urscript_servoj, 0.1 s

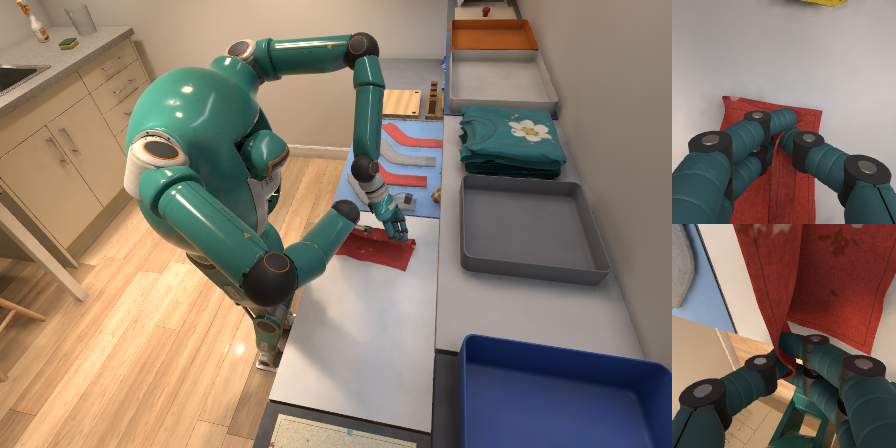R joints 72 47 -86 110 -84 42 -22, 314 14 80, -22 57 -79, -10 -82 -56, 0, tips 0 -2 144, 12 3 146, -12 3 147. L joints 105 27 -118 98 -124 42 21, 494 -3 82, 44 -14 -88, -11 -99 10, 0, tips 0 2 144, 12 0 146, -12 -1 146. Torso joints 484. Base. Camera 526 -729 877, -20 67 -71, 97 22 -7
servoj([1.2548, 0.8131, -1.5040, 1.9137, -1.4699, 0.7313, -0.3832]) # right
rq_move(255) # right
set_thumb([0.000, -0.002, 0.144]) # right
set_index([0.012, 0.003, 0.146]) # right
set_middle([-0.012, 0.003, 0.147]) # right
servoj([1.8342, 0.4737, -2.0599, 1.7118, -2.1724, 0.7405, 0.3651]) # left
rq_move(255) # left
set_thumb([0.000, 0.002, 0.144]) # left
set_index([0.012, 0.000, 0.146]) # left
set_middle([-0.012, -0.001, 0.146]) # left
set_torso([0.484])
set_base([0.000, 0.000, 0.0000])

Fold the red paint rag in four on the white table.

servoj([1.1950, 0.8516, -1.5030, 1.9217, -1.4748, 0.6828, -0.4472]) # right
rq_move(254) # right
set_thumb([0.000, 0.025, 0.126]) # right
set_index([0.012, -0.018, 0.134]) # right
set_middle([-0.012, -0.022, 0.132]) # right
servoj([1.8356, 0.3912, -2.0793, 1.6490, -2.1329, 0.7480, 0.3507]) # left
set_thumb([0.000, -0.023, 0.126]) # left
set_index([0.012, 0.023, 0.132]) # left
set_middle([-0.012, 0.021, 0.132]) # left
set_base([0.000, 0.000, -0.0002])
